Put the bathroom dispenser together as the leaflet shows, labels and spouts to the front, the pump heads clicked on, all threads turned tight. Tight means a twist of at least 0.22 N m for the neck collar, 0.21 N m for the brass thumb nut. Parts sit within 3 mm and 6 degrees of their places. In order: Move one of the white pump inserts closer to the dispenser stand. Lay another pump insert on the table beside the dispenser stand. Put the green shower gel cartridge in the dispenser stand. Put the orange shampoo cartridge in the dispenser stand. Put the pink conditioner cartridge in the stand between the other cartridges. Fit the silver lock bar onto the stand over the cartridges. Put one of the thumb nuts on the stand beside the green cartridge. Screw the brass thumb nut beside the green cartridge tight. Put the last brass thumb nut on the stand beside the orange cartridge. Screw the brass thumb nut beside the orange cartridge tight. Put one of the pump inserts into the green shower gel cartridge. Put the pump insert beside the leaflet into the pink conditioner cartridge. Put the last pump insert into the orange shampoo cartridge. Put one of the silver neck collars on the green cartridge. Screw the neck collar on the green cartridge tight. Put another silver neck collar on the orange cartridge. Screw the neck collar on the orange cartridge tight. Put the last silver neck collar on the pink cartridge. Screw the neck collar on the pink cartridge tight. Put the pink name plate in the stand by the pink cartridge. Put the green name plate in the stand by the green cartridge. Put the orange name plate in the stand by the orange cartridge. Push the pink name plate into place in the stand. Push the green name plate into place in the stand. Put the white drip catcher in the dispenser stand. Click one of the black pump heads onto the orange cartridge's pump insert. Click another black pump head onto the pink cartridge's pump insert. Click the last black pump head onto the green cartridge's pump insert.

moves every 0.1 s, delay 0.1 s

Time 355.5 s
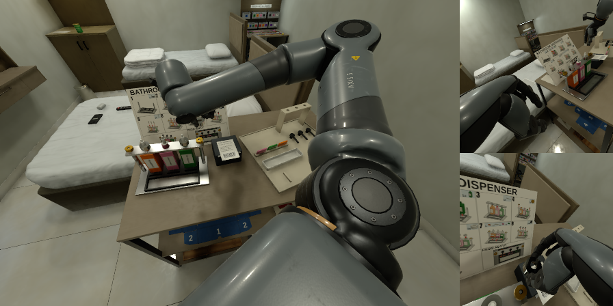C548 R470588365486598510559501581015t517525623i525568624m506545564r486543557e553526338 L343569286534594505485511402012t517474624i525433625m506456575r487460566e379549198 E462548

R447500480500497501500
R450500481500496501500
R459503484
R473508489500498501500
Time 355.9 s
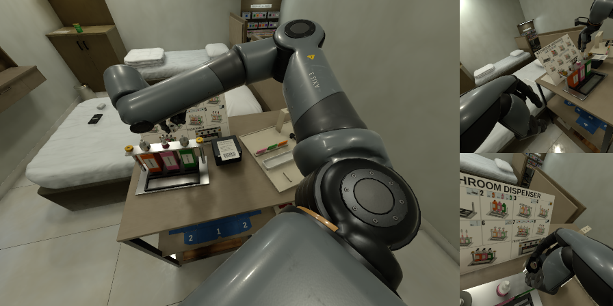C548 R447588356485599509555500584015t517525623i525568624m506545564r486543557e530527340 L343569286534594505485511402012t517474624i525433625m506456575r487460566e379549198 E462548

R486509495
R496505499e495500499
R500501500500500500500e498497499
hold
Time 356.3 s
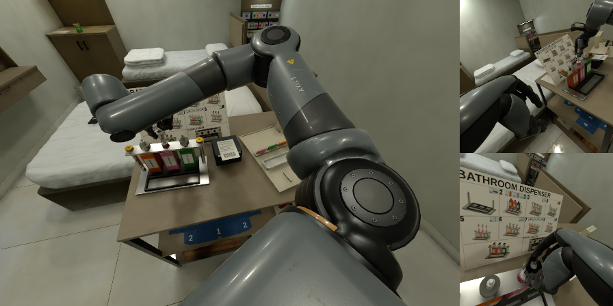C548 R439591353485598509554501584015t517525623i525568624m506545564r486543557e522528339 L343569286534594505485511402012t517474624i525433625m506456575r487460566e379549198 E462548

hold
hold
R501509501
R501517501
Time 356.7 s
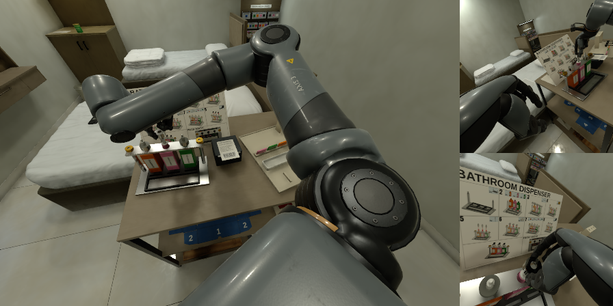C548 R439591353485598509554500584015t517525623i525568624m506545564r486543557e522528339 L343569286534594505485511402012t517474624i525433625m506456575r487460566e379549198 E462548

R501517500
R500514500
R500510500
R501509500
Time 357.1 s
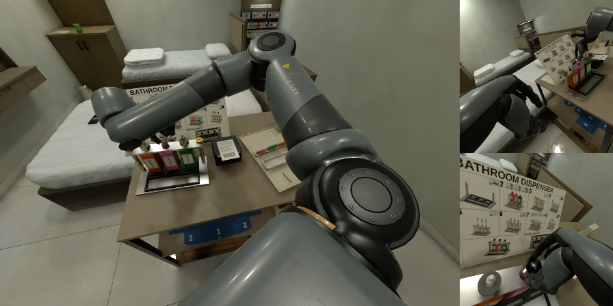C548 R439598353485598509553500585015t517525623i525568624m506545564r486543557e521531340 L343569286534594505485511402012t517474624i525433625m506456575r487460566e379549198 E462548

R501509500
R500508500
R500504500
hold
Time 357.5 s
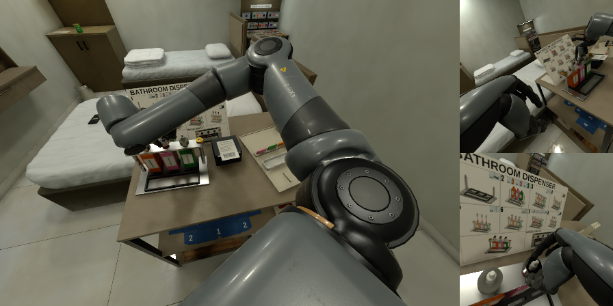C548 R439601353485598509553500585015t517525623i525568624m506545564r486543557e521533340 L343569286534594505485511402012t517474624i525433625m506456575r487460566e379549198 E462548

R500503500500500500500
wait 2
Rt502513497i499487496
Rt499500500i500499500
Rt500499500i500501500
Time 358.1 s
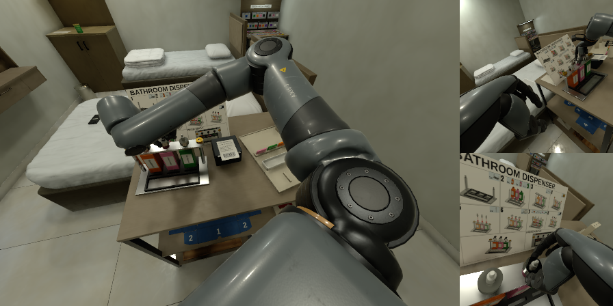C548 R439601353484598509554500584015t517525623i525568624m506545564r486543557e521533341 L343569286534594505485511402012t517474624i525433625m506456575r487460566e378549199 E462548

Rt500498500i500501500
Rt501498500i500502500
Rt501498500i500502500
Rt501494500i501506500m500499504r500499504
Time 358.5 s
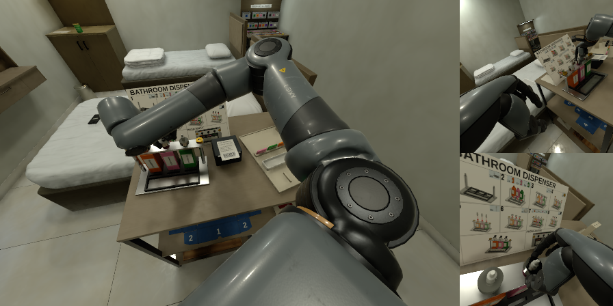C548 R440602353485598509554500584020t517522623i526571625m506545564r486543557e521534340 L343569286534594505485511402012t517474624i525433625m506456575r487460566e379549198 E462548

Rt500495500i500504500m500500506r500499505
Rt499497500m500500506r500499505
Rm500500506r500499505
Rm500499505r500499505
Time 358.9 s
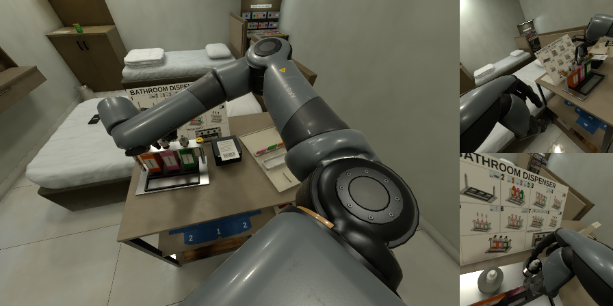C548 R440602353485598509553500584026t517517623i526575625m506545570r487542562e521534340 L343569286534594505485511402012t517474624i525433625m506456575r487460566e379549198 E462548

Rm500499504r500499504
hold
Rm500500501
R500497500
R500492500
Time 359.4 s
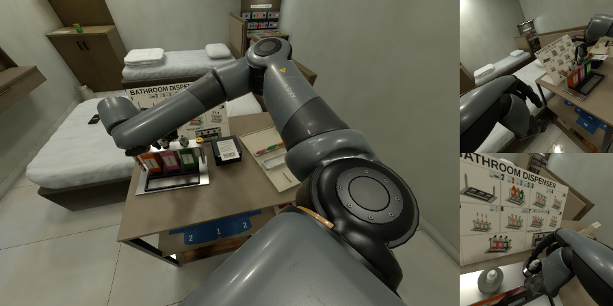C548 R439602353485598509553500585025t517517623i526575625m506544574r487541566e521534340 L343569286534594505485511402012t517474624i525433625m506456575r487460566e379549198 E462548

R501489500
R501488500
R500491500
hold
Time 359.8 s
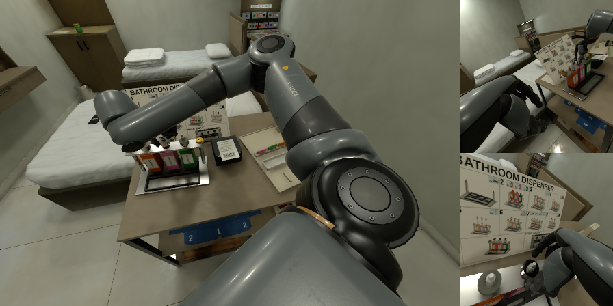C548 R440598353485598509553500585025t517517623i526575625m506544575r487541566e522532340 L343569286534594505485511402012t517474624i525433625m506456575r487460566e379549198 E462548

hold
R500500500
hold
Rt500499501i500502501m500500501
Rt500493502i501509502m500501512
Rt500482501i502517501m500510531
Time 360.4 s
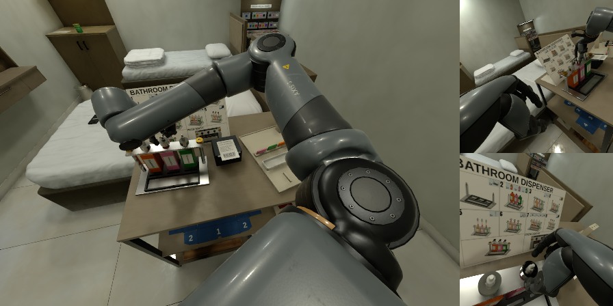C548 R439597353485598509554500584027t516517624i526576625m506544575r487541566e522532340 L343569286534594505485511402012t517474624i525433625m506456575r487460566e379549198 E462548

Rt500475499i502525499m500538546
Rt501477497i502523497m500560538
Rm500548519
Rm500529502
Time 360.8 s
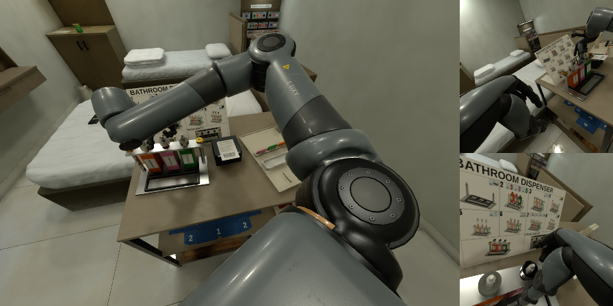C548 R439597353485598509553500584087t517491623i529603624m506587625r487541566e522532340 L343569286534594505485511402012t517474624i525433625m506456575r487460566e379549198 E462548

Rm500512499
hold
hold
R501490500t500507502i500498501m500497500e501492498
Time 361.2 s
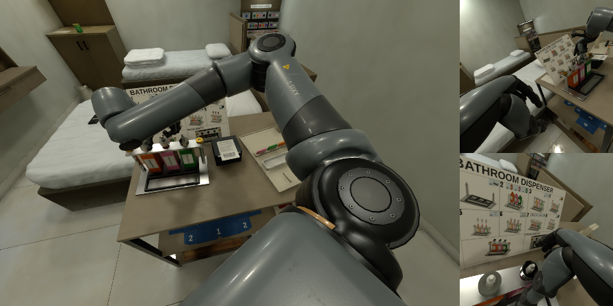C548 R439597353485598509553500584096t517488622i529606624m506606625r487541566e522532340 L343569286534594505485511402012t517474624i525433625m506456575r487460566e379549198 E462548

R501482500499498499500t500513501i499492501m500491500
R500485499500489498500t500516501i499488501m500488500
R499492500501480498500t499512500i499488500m500488500
R500496501501474498500t499511500i499489500m500488500
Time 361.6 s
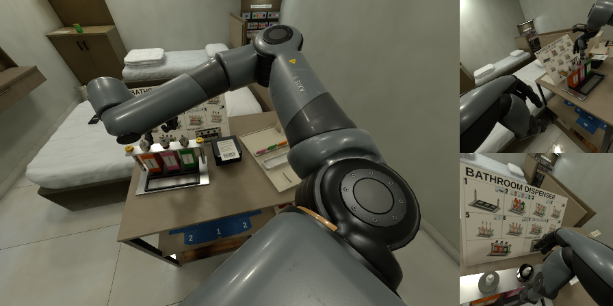C548 R439591353486599507543500590078t517502624i528596625m506597625r487541566e524528340 L343569286534594505485511402012t517474624i525433625m506456575r487460566e379549199 E462548

R500499501501471497500t500513500i499489500m500488500
R500500501501470497500t500512500i499488500m500488500e525497501
R500499500502470498500t500504500i499489500m500488500
R500498500502470498500t500502500i500495500m500495500
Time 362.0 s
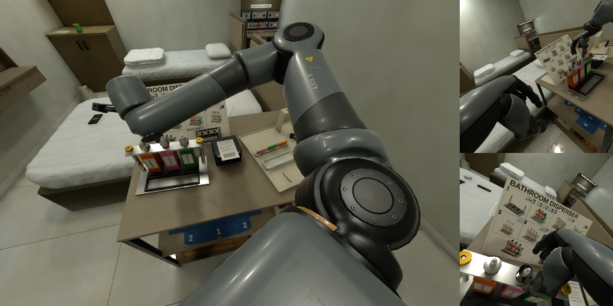C548 R439591353488599503501497600051t517515624i527582625m506582625r487541566e533528340 L343569286534594505485511402012t517474624i525433625m506456575r487460566e379549198 E462548

R500500500501471497500t500502500i500496500m500496500
R500500501501471497500
R499499501501470498500t500501500m500498500e522499497
R499499501501470498500t501509499i500494499m500494499r500500498
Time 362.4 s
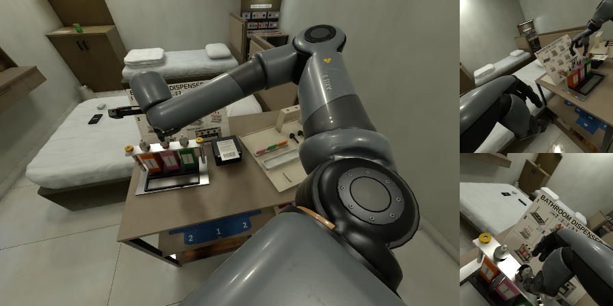C548 R439591353492600500456497590044t517516624i526577625m506577625r487541566e544528340 L343569286534594505485511402012t517474624i525433625m506456575r487460566e379549198 E462548

R500499500501470498500t500502500i500498500m500499500r500499500
R500499500501470497500t499500500i500501500m500501500r500500501
R499499501501470497500t499496500
R499499501502470498500i500502500e505496498
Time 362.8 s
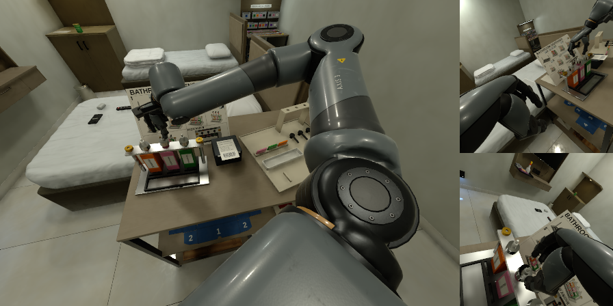C548 R439590353497600498421498561039t517519624i526575625m506575624r487540566e551528339 L343568286534594505485511402012t517474624i525433625m506456575r487460566e378549198 E462548

R499499500502471498500t500499500
R500499499501476498500
R500499499501482498500
R500500500501490499500
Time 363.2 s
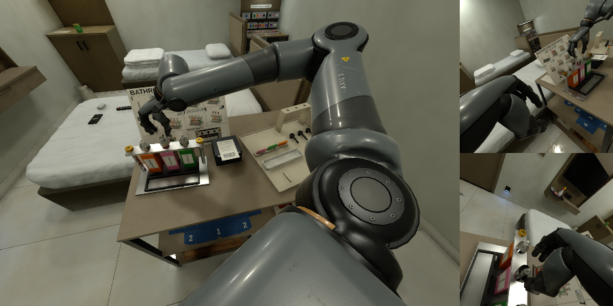C548 R439590353500600499403500525042t516517623i526576625m506576624r487541567e552527339 L343569286534594505485511402012t517474624i525433625m506456575r487460566e379549198 E462548

hold
hold
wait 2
R500508500500500499500
R500515500
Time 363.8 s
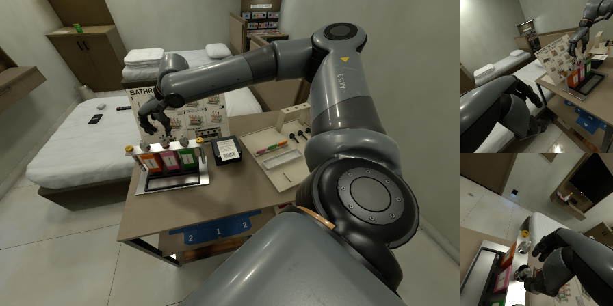C548 R439590353500600500402500520042t516517624i526576625m506576624r487541567e551527339 L343569286534594505485511402012t517474624i525433625m506456575r487460566e379549198 E462548

R500517500
R501517501
R501517500
R500515500
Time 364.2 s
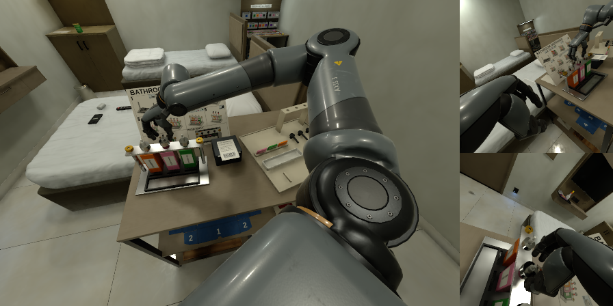C548 R439597353501600500402501520042t516517624i526576625m506576624r487541567e550530340 L343569286534594505485511402012t517474624i525433625m506456575r487460566e379549198 E462548

R500510500
hold
hold
hold
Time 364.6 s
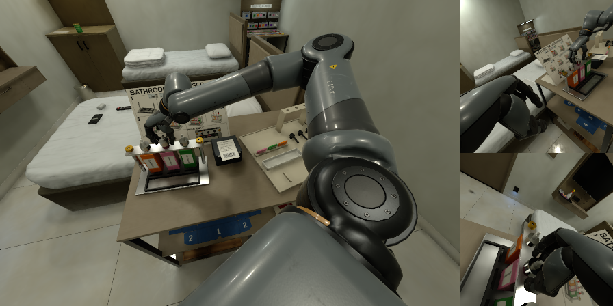C548 R439602353501600500402501520042t516517624i526576625m506576624r487541567e550532341 L343569286534594505485511402012t517474624i525433625m506456575r487460566e379549198 E462548

Rt500505500i500495500m500495500
R500499500499501500500
R500499500499502500500t500505500m500495500
R500500500500502500500t500504500i500495500m500495500e499496499
R501500500501502500500t500504500i500495500m500495500
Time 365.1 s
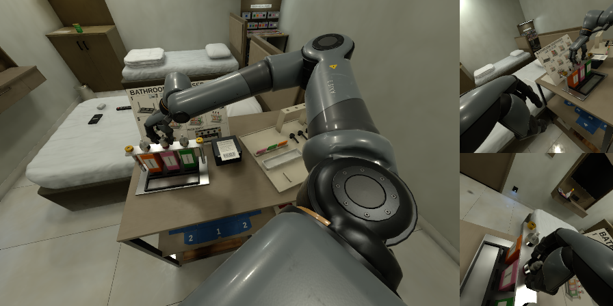C548 R439601353501600499402501522033t517522624i526571625m506571624r487541567e550532341 L343569286534594505485511402012t517474624i525433625m506456575r487460566e379549198 E462548

R500500499500504500500t500504500i500495500m500495500
R500500500500512500500t501503499i500499499m500499499
R501500500500521500500t501510498i500496499m500496498r500500498
R501501499500533499500t502517496i499493498m500493497r500500497
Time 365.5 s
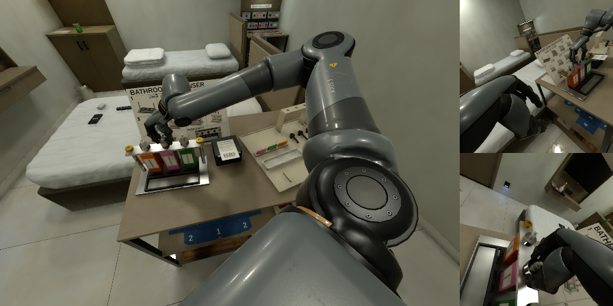C548 R439601353501600499406501535029t516523624i526569625m506569625r487541567e550531340 L343569286534594505485511402012t517474624i525433625m506456575r487460566e379549198 E462548

R500500499500543499500t502517495i499491498m500492497
R499500499501548500500t503517496i499490498m500490497r500500497e474499503
R499500499501549500500i499489498r500500497
R499500499501549500500
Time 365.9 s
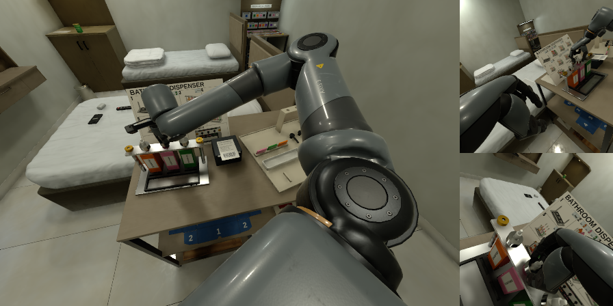C548 R439601353501600500446501584026t516526623i526569625m506569624r487541563e543532341 L343569286534594505485511402012t517474624i525433625m506456575r487460566e379549198 E462548

R499500500500548500500r500500497
R499500500500548500500e454500495
R500500499500549499500
R500500499500549499500i499491497m500492497r500501497
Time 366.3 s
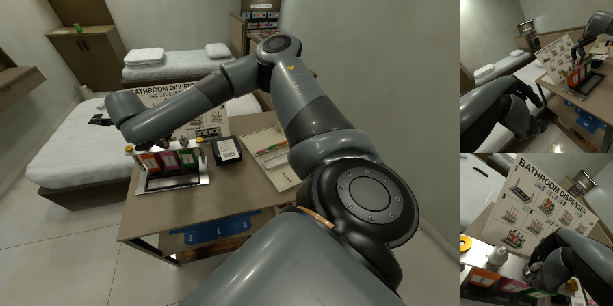C548 R438601354500600500517500599026t516525623i525568625m506568624r487541560e525532341 L343569286534594505485511402012t517474624i525433625m506456575r487460566e379549198 E462548

R499501499500549499500e459497486
R499501499500548499500e456480477
R499501499500548499500e456475471
R500500500500549500500t503518495r500501499e459481470
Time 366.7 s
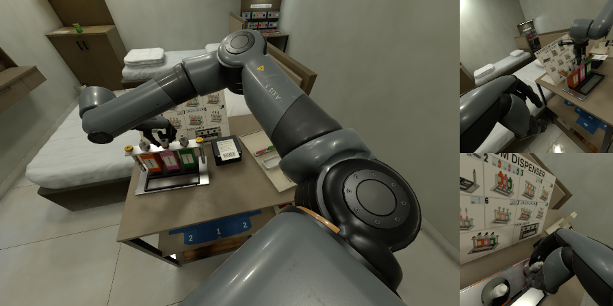C548 R438601354501600501579498561026t516525623i525568624m506568624r487542557e507530335 L343569286534594505485511402012t517474624i525433625m506456575r487460566e378549198 E462548

R500501500500547500500e462488469
R500501501500540499500e461490463
R500500501500531500500e464493463
R499499500500517501500e479498477
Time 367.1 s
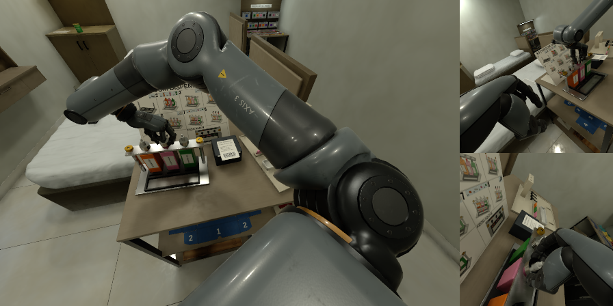C548 R439601354502600501600498500026t516525623i525568624m506568624r486543557e490523320 L343569286534594505485511402012t517474624i525433625m506456575r487460566e379549198 E462548

R499499499500505500500
R501500500
hold
hold
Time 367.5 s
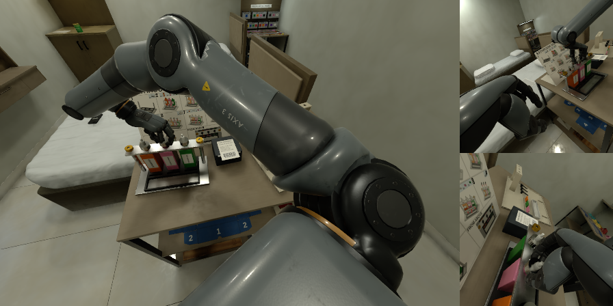C548 R438601354502600501600498490026t516525623i525568624m506568624r486543557e484523314 L343568286534594505485511402012t517474624i525433625m506456575r487460566e379549198 E462548

hold
R500500500500499500500t501509498i500495499m500496499
R500500500500498500500t499500500i500499500m500499500
R501500500500497500500t500499500i500501500m500501500
